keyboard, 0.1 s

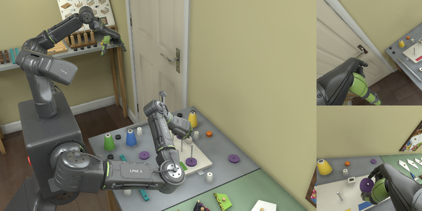R 82 857 1070, 8 93 35, 98 -1 -20, 29, tips 16 15 124, 15 75 125, 6 45 63, -10 43 56, -22 42 51. L -238 608 1423, 0 100 0, -90 0 -44, 72, tips 15 12 123, 15 -106 124, 6 -44 74, -10 -40 66, -21 -39 60. Base. Camera 978, -2 55 84, 100 3 0

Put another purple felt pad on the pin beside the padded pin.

R> f14 x15 L> x1
